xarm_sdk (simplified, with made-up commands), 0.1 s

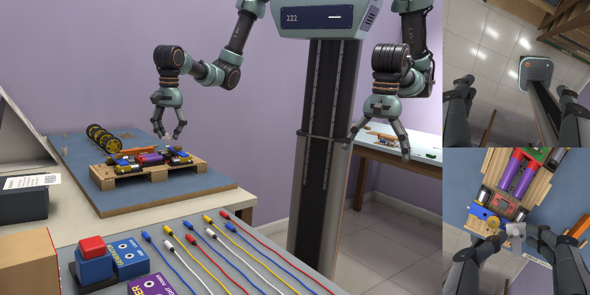R 433 -319 126, 0 0 -100, 19 -98 0, 28, tips 0 -22 145, 12 23 146, -12 23 147. L 257 253 147, 0 0 -100, 0 -100 0, 126, tips 0 75 145, 12 -74 147, -12 -74 147. Base. Camera 1207 416 379, -79 -55 -27, -58 82 4
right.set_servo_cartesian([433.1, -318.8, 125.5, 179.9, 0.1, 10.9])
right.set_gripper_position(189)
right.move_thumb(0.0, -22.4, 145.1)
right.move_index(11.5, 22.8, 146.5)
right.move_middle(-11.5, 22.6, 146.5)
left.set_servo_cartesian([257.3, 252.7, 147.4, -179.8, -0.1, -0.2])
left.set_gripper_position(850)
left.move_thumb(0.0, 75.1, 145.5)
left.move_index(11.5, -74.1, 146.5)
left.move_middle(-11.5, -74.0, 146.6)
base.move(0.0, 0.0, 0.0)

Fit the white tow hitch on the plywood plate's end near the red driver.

right.set_servo_cartesian([412.4, -279.6, 122.8, 179.9, 0.1, -9.6])
right.set_gripper_position(92)
right.move_thumb(0.0, -18.4, 143.9)
right.move_index(11.5, 19.5, 145.3)
right.move_middle(-11.5, 18.4, 145.5)
left.set_servo_cartesian([256.8, 253.6, 147.3, -180.0, -0.1, -0.2])
base.move(-0.1, 0.0, 0.0)
